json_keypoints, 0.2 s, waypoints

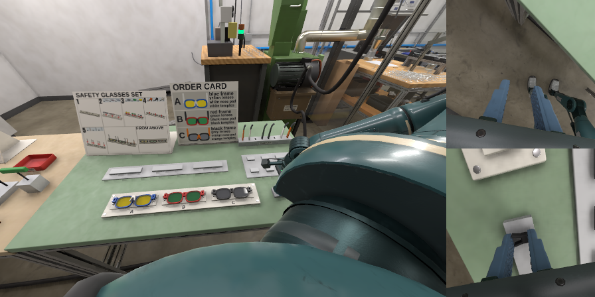R 198 -425 27, 1 2 -100, 82 -57 0, 21. L 461 324 131, 0 0 -100, -9 -100 0, 32. Base. Head -40 42. Camera 94 -53 525, 57 -47 -67, -64 -77 0
{"right": {"points": [197.1, -427.6, 146.7, 181.5, -413.6, 26.8, 215.1, -437.0, 26.7]}, "left": {"points": [460.6, 324.8, 251.3, 458.7, 298.2, 131.4, 463.4, 350.4, 131.2]}, "base": [0.0, 0.0, 0.000], "head": [-0.691, 0.734]}

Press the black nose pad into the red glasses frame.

{"right": {"points": [203.3, -419.8, 161.7, 192.0, -408.7, 41.7, 217.4, -426.4, 41.7]}, "left": {"points": [461.0, 324.9, 251.7, 459.1, 298.5, 131.7, 463.6, 350.7, 131.6]}}
